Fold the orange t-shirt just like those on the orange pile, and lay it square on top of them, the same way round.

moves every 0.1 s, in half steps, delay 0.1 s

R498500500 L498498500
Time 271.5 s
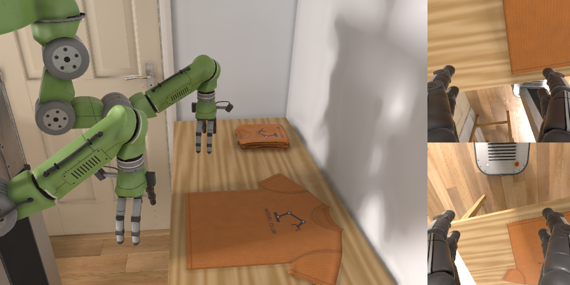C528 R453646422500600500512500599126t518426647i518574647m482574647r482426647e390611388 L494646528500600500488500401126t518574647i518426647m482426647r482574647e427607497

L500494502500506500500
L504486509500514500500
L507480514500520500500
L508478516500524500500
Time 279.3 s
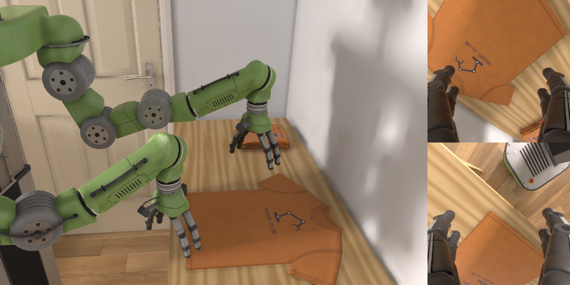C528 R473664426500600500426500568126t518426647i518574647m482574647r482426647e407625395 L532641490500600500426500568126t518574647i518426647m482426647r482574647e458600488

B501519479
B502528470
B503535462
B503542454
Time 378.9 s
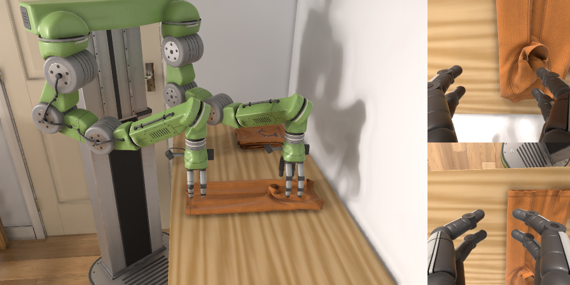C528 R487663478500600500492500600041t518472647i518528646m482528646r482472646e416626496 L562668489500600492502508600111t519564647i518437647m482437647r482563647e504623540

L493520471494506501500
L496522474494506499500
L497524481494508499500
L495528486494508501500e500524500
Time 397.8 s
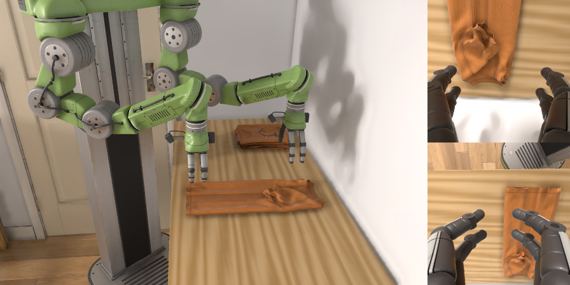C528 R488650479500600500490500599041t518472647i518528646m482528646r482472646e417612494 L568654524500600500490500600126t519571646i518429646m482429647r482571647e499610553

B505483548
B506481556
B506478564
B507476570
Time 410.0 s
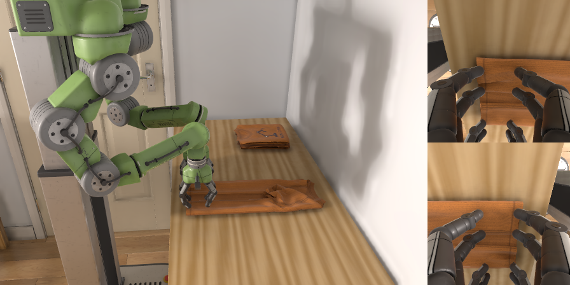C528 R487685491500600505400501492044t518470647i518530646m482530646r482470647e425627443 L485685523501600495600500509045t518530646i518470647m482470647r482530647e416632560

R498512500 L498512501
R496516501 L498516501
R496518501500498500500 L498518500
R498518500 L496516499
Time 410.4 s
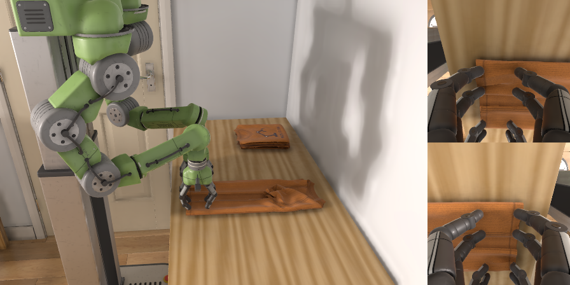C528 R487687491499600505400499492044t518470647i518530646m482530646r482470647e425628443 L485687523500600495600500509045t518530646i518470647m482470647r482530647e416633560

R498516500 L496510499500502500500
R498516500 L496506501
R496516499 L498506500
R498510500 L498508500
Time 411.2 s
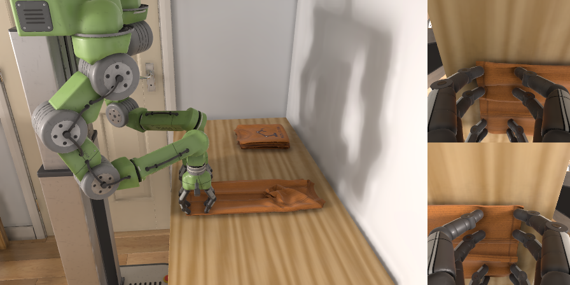C528 R487691491499600505400500491044t519470646i518530646m482530646r482470646e425629443 L484691523501600495600500508044t518530646i518470647m482470647r482530647e415634560

Ri500501501
L500504500
R498506500
R498504500i500501501m500501500 L500504500
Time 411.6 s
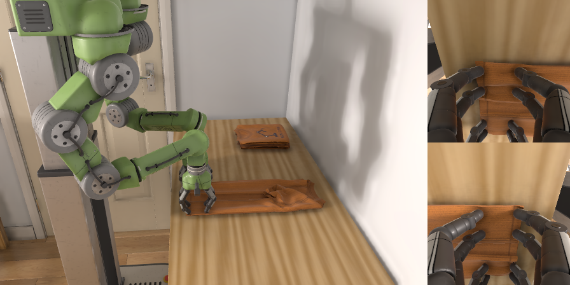C528 R487691491499600505400500491044t519470646i518529646m482530647r482470647e425629443 L484691523500600495600500508044t518530646i518470647m482470646r482530647e415634560

Lt500500501
R498506500
Rt500501501 Li500499500
hold
Ri500502501
hold
Rm500501500
Rt500507499i500495500m500495500r500505500 Lt500494500i500505500m500505500r500495500
L500506500
Rm500495500r500505500 Lt500494499r500495500
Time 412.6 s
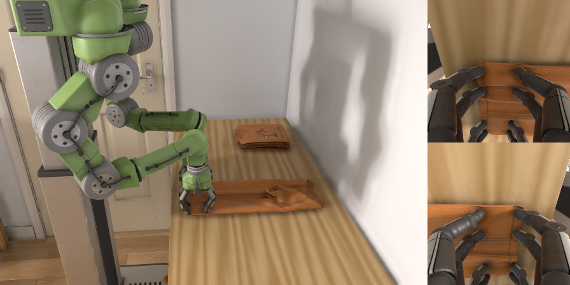C528 R487691491499600505400500491040t519473647i518528647m482528647r482472646e425629443 L484691523500600495600500508040t518527647i518472646m482472646r482529647e415634560

R499504498t500505500i500495500m500495500r500505500 Lt500494499i500505500m500505500r500495500
Rt500505500i500495500m500495500r500505500 L498504501t500494500i500505500m500505500r500495500
R500506500m500495500r500505500 Lr500495500
Rt500505500i500496500m500495500r500505500 Lt500495500i500505500m500504500r500495500
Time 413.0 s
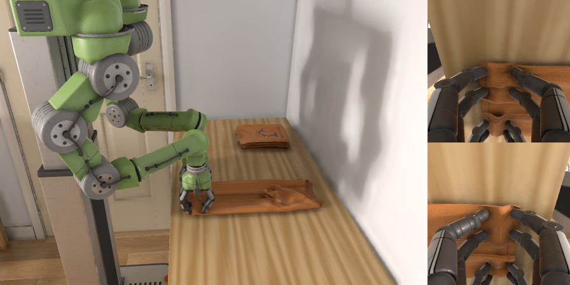C528 R486691491499600505400500491030t519478647i518524646m482523647r482477646e425629443 L484691523500600495600500508030t518522647i518476646m482476646r482524647e415634560

Rt500505500i500496500m500495500r500505500 L500506500t500494500i500505500m500504500r500495500
R499506498i500496500m500495500r500505500 Lt500494500m500504500r500495500
Rt500505500i500496500m500495500r500505500 Lt500495500i500505500m500504500r500495500
Rt500505500i500496501m500495500r500505500 Lt500494500i500505500m500504501r500495500
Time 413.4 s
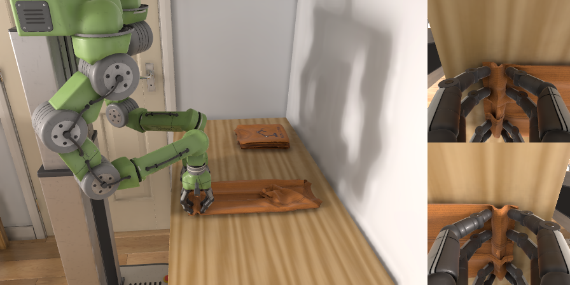C528 R486691491499600505400500491021t519484646i518520646m482518647r482482647e425629443 L484691523501600495600500508019t518516647i518481646m482480646r482519647e415634560

Rm500495500r500505500 Lt500494500m500504501r500495500
Rt500505500i500496500m500495500r500505500 Lt500494500i500505500m500504500r500495500
Rt500505500i500495500m500494500r500505500 Lt500494500i500505500m500505500r500494500
Rt500505500i500495500m500494500r500506500 Lt500493500i500505500m500506500r500494500
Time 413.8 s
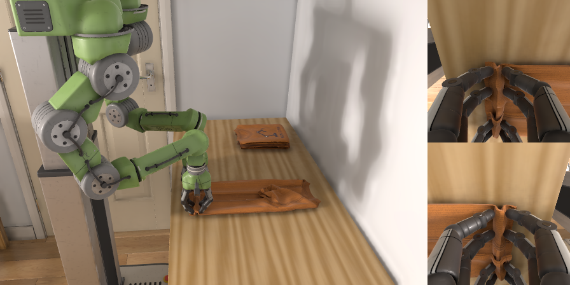C528 R486691491499600505400500491014t519488647i518518647m482514647r482487647e425629443 L484691523501600495600500508010t518510647i518485647m482483647r482514647e415634560

Rt500505500i500495500m500494500r500506500 Lt500495499i500506500r500494500
R499506498t500506500i500494500m500493499r500507499 L500506502t500499499i500507499m500505500r500493499
Rt500506500m500492499r500508499 Lm500506500r500492499
Rt500501499i500493499m500496498r500504498 Li500503499m500507499r500492499
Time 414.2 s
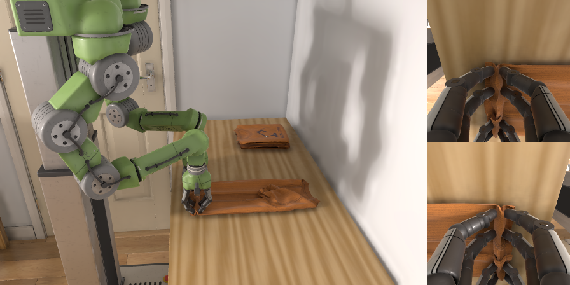C528 R487691491500600505400500491007t519491648i518515647m482511648r482489648e425629443 L484691523501600495600500508005t518507648i518487648m482486647r482510648e415634560

Rt500509496i500490496m500488495r500513495 Lt500493497i500509496m500509496r500490495
Rt500520490i500474487m500472485r500528485 Lt500482491i500525487m500524487r500475485
R499506498t500530482i500462476m500461474r500541473 L498506500t500473484i500537476m500537476r500462473
Rt500532480i500460473m500458470r500544469 Lt500471481i500541472m500540473r500459470
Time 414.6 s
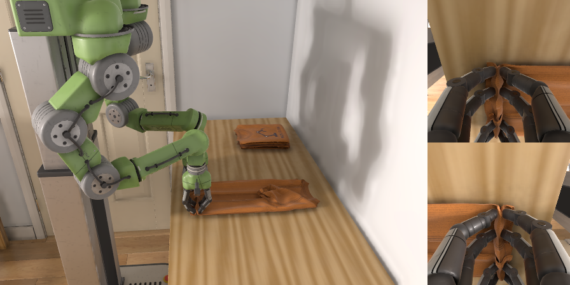C528 R487691491500600505400500491003t519493647i518512647m482509647r482490648e425629443 L484691523501600495600500508002t518507647i518489647m482489646r482508647e415634560

Rt500531480r500543469 Lr500460471
R496506499 Lm500539474
hold
L500506502
hold
R497508497 Li500540473
Lt500472482
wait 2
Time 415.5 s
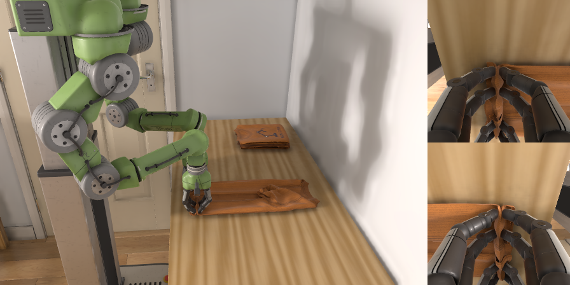C528 R487691491500600505400500491002t519493647i518512646m482508647r482491648e424629443 L484692523501600495600500508001t518506646i518489646m482489646r482507647e415634560

hold
hold
hold
hold
hold
hold
hold
hold
hold
R497506497
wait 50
R498504500 L500502500
R502494499500500500500 L504492501
R509482498e503506503 L510482502500500498500
R515472499500502498500e505506505 L514472501499498496500
R516466500501502496500e506500508 L516464502
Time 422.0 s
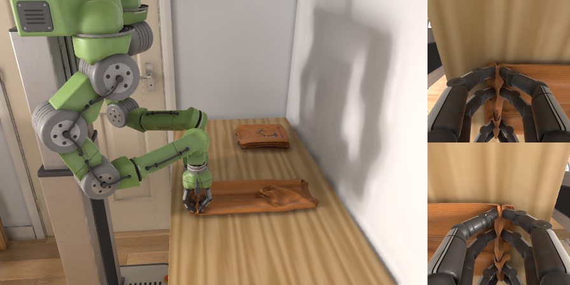C528 R487689491500600506400500491002t519493647i518512646m482509647r482491648e425629443 L485690523501600495600500508001t518506646i518489646m482489646r482507647e415634560

R518462500501500496500 L518460502501500496500
R520464501501500496500 L520462501
R522462501499500496500 L522462501499500496500
R524460502499500496500 L524458502499500496500
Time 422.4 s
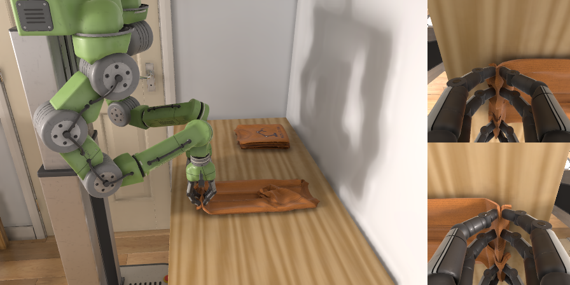C528 R491682491502600507400503492002t519493647i518512646m482509647r482491648e426629445 L489682523504600495600497508001t518506646i518489646m482489646r482507647e418632559

R526458502499500494500 L524456502501500494500
R526458502 L526458502501500494500
R526460504501500496500 L528458503501500494500
R528460503501500494500 L528460503
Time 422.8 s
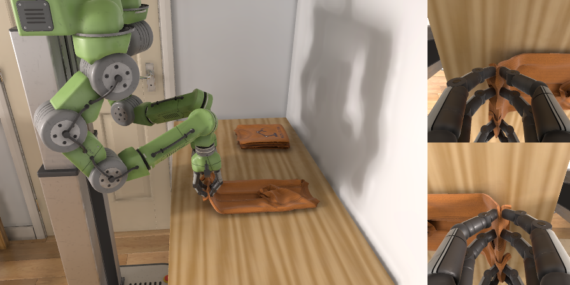C528 R497673492506600506401507492002t519493647i518512646m482508647r482491648e430627448 L494673524507600495599493508001t518506646i518489646m482489646r482507647e421630556

R531462501499500494500 L528462503501500496500
R533462502499500494500 L532462504499500494500
R532464504 L533464502499500494500
R532466504501500496500 L533464502501500494500
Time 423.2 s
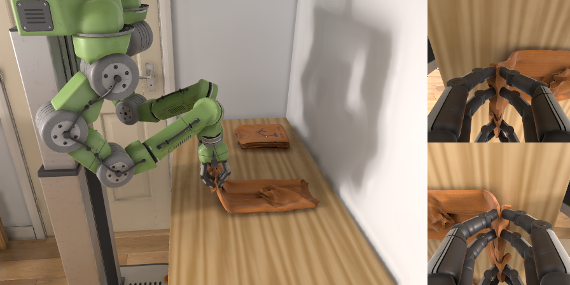C528 R505664492510599507401511492002t519493647i518512646m482508647r482491648e435624451 L502664525511599495599489508001t518506646i518490646m482489646r482507647e428628553

R533470502499500494500 L533468502501500494500
R533472502499500494500 L532470504501500494500
R530472503 L532474504499500494500
R528476503501500496500 L530476503
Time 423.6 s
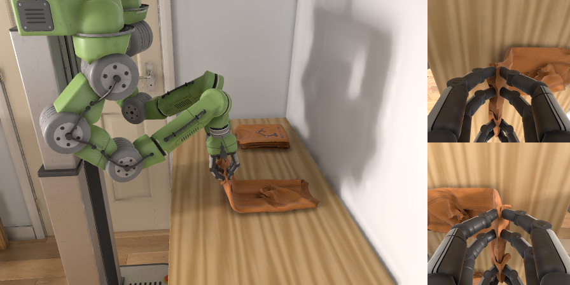C528 R511658493513599507401514492002t519493647i518511646m482508647r482491648e439622454 L508658525514599495599486508001t518506646i518490646m482490646r482507647e433626552

R528478503501500494500 L526478502501500496500
R524482502 L522480501501500496500
R512490501 L514488501
R502494500
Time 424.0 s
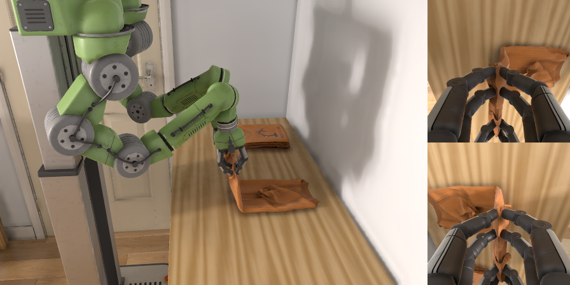C528 R517654494515599507402516492002t519493647i518511646m482508647r482491648e444621456 L514653526517598495598483508001t518506646i518490646m482490646r482507647e438624550

R498498500 L498498500
hold
hold
hold
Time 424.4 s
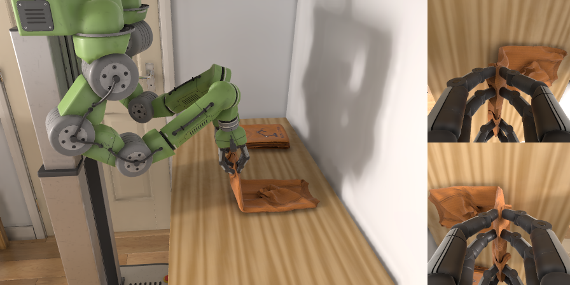C528 R518653494516598508402516492002t519493647i518511646m482508647r482491648e445621456 L515653526517598495598483508001t518506646i518490646m482490646r482507647e438624550

B505500500
B516500500
B529500500
B537501500
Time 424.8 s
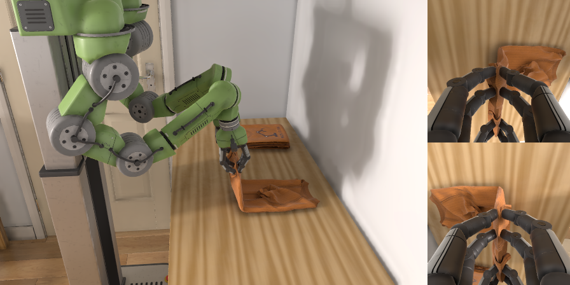C528 R519653494516598508402517492002t519493647i518511646m482508647r482491648e447621457 L517652526518598495598482508001t518506646i518490646m482490646r482507647e441624550

R512506501 B537501500
B528501500
B513500500
hold
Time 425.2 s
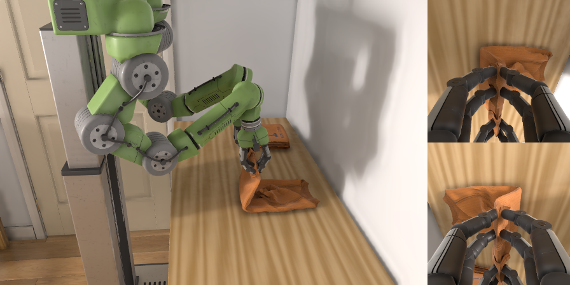C528 R538654495515599507401515492002t519493647i518511646m482508647r482491648e462621458 L535654528516599495598484508001t518506646i518490646m482490646r482507647e456624552

hold
hold
hold
hold
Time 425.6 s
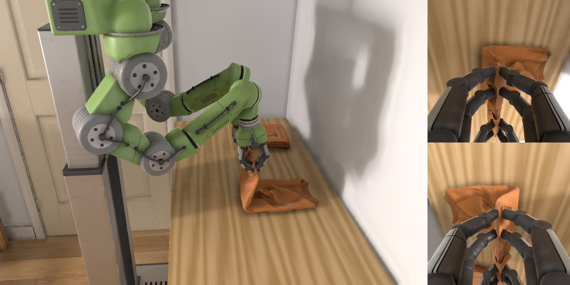C528 R533652495516598508402517492002t519493647i518511646m482508647r482491648e461621458 L531652527518598495598482508001t518506646i518490646m482490646r482507647e455624552

hold
hold
hold
hold
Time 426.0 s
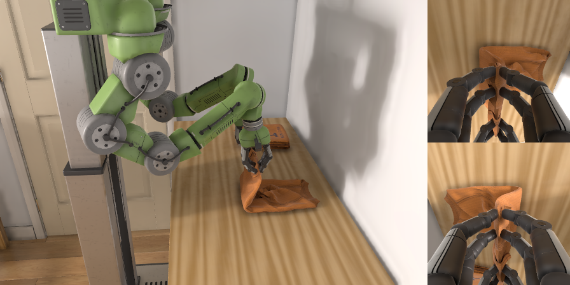C528 R536654495515599508402516492002t519493647i518511646m482508647r482491648e462621458 L534653527517598495598483508001t518506646i518490646m482490646r482507647e456624551

hold
hold
hold
hold
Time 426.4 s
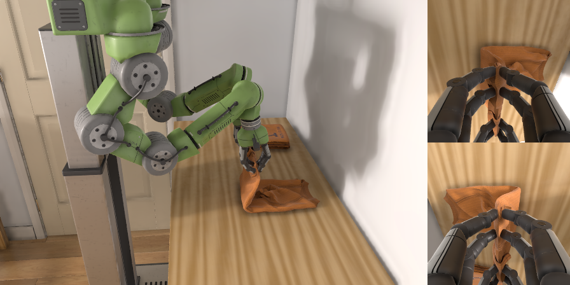C528 R535653495516598508402516492002t519493647i518511646m482508647r482491648e462621458 L532653527517598495598483508001t518506646i518490646m482490646r482507647e456624551

hold
hold
hold
hold
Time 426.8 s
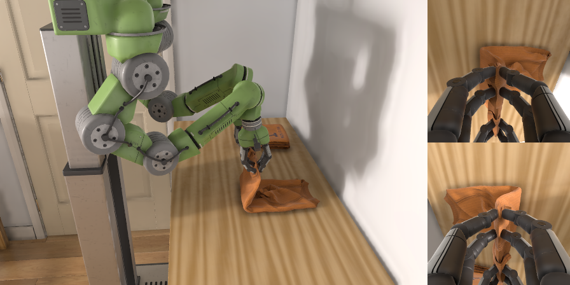C528 R535653495516598508402516492002t519493647i518511646m482508647r482491648e462621458 L533653527517598495598483508001t518506646i518490646m482490646r482507647e456624551

hold
hold
hold
hold
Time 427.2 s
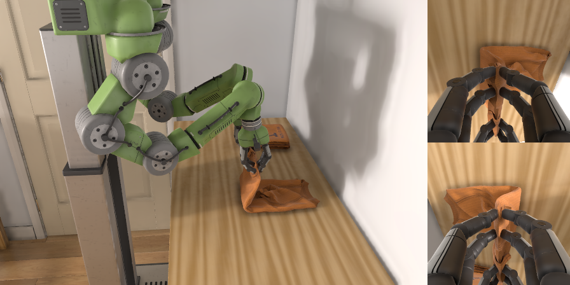C528 R535653495516598508402516492002t519493647i518511646m482508647r482491648e462621458 L533653527517598495598483508001t518506646i518490646m482490646r482507647e456624551

hold
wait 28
R508498500500500502500 L508498500500500502500
R518498502499500504500 L518498502499500504500
R526500502499500504500 L526500502501500504500
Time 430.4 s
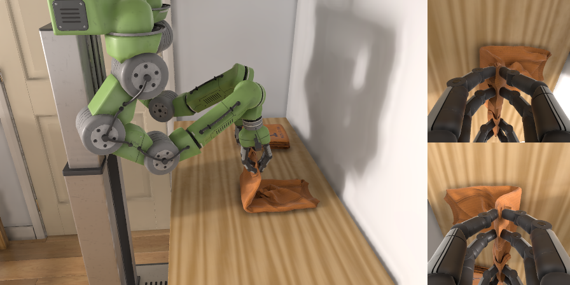C528 R536653495515599507401515492002t519493647i518511646m482508647r482491648e463620458 L534653527516599495598484508001t518506646i518490646m482490646r482507647e457624551

R528502503501500504500 L529502501501500506500
R531502501501500506500 L531502501499500506500
R533500502499500506500 L532500504499500506500
R536500503499500506500 L534502502499500506500
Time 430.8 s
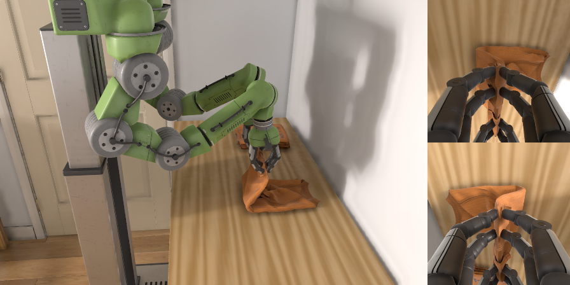C528 R544654496509599507401510492002t519493647i518511646m482508647r482491648e472618462 L541654528511599495599490508001t518506646i518490646m482490646r482507647e466621549

R538504505500500508500 L538504503500500508500
R540506504500500508500e529496509 L540506504500500510500e549478493
R543506502500500508500e523498506 L542508504500500508500e549476493
R540512504500500510500 L541512502498500508500e550486496
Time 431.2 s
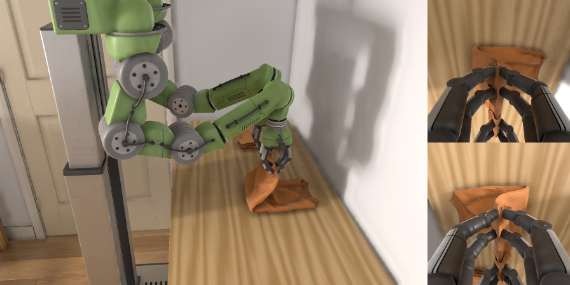C528 R553655497503600507400504492002t519493647i518512646m482508647r482491648e482616465 L550655529503600495600497508001t518506646i518490646m482489646r482507647e476617547

R540518506499500512500 L538518503498500510500
R538524503498500510500 L536524503500500510500
R534528502498500510500 L534528502500500508500
R531530501500500510500 L532530504498500508500
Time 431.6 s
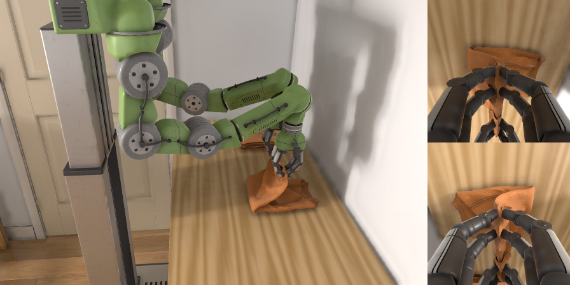C528 R561661497494600505400494492002t519494647i518512646m482509647r482491647e493613468 L558661529495600494600506508001t518506646i518489646m482489646r482507647e487615546

R531532501500500508500 L530532503498500508500
R531534501500500508500 L528534503500498508500
R528534503500500508500 L528534503500498508500
R526532502501500506500 L528532503500500508500
